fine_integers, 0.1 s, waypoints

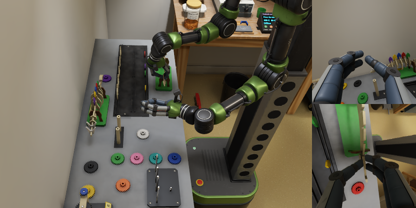R 423 -72 972, -38 -18 -91, -92 6 38, 0, tips 0 -8 145, 12 9 147, -12 9 147. L 524 282 1128, 99 -5 13, -1 -94 -33, 3, tips 0 11 146, 12 -10 147, -12 -9 146. Base. Camera 549 1067 1945, -6 -69 -72, -100 4 5
42320,-7210,97211,18984,-19520,-1959,0,0,-778,14525,1151,853,14656,-1151,850,14736,52385,28164,112836,-19065,3852,-21842,281,0,1058,14565,1152,-951,14673,-1152,-914,14645,0,0,0

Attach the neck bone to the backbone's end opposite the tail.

42401,-7265,97094,18967,-19616,-980,0,0,826,13722,1151,-444,14091,-1152,-711,13968,52394,28127,112849,-19060,3891,-21863,248,0,1011,14583,1152,-941,14590,-1151,-888,14653,-5,33,2
